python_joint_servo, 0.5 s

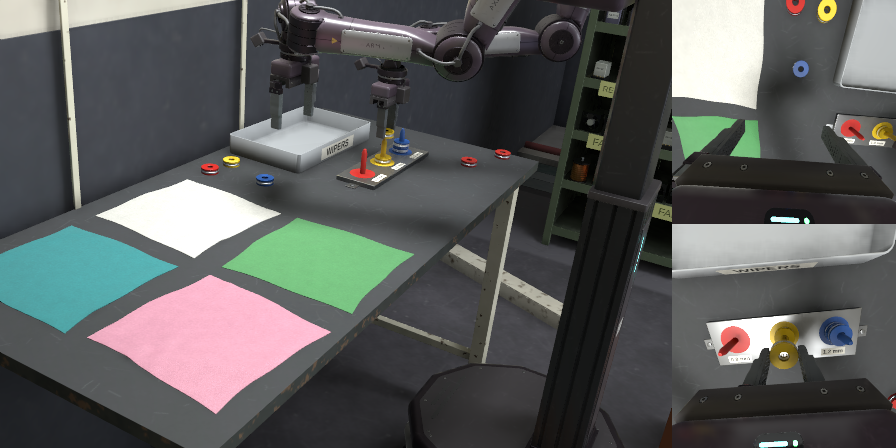R joints 7 -4 -27 77 10 -86 17, 454 -43 93, 0 0 -100, -1 -100 0, 39. L joints 22 -4 23 77 -65 -103 44, 522 267 185, 0 0 -100, 0 -100 0, 110. Torso joints 942. Base. Camera -303 1568 671, 43 -80 -43, -86 -51 8
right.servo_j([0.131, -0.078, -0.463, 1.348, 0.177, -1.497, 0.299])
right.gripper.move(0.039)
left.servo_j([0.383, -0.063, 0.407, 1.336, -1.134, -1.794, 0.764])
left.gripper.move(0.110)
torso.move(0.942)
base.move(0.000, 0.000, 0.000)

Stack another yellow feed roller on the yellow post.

right.servo_j([0.137, -0.081, -0.456, 1.330, 0.174, -1.487, 0.296])
right.gripper.move(0.030)
